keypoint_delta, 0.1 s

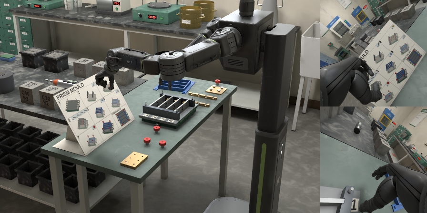R 21 907 2295, -7 100 -3, -57 -2 82, 68, tips 12 -1 105, 20 79 106, 5 80 105, -9 33 56, -18 33 50. L -240 735 1826, 0 100 1, 72 0 -69, 11, tips 14 -23 91, 14 -56 92, 6 -37 62, -8 -34 56, -18 -33 50. Base. Camera 1815, 0 41 91, 100 1 0

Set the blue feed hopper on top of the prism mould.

R519500557476502492505498518t500500500i500500500m500500500r500500500l501500499 L500500500503500497497500503t500500500i500500500m500500500r500500500l500500500 B500500500
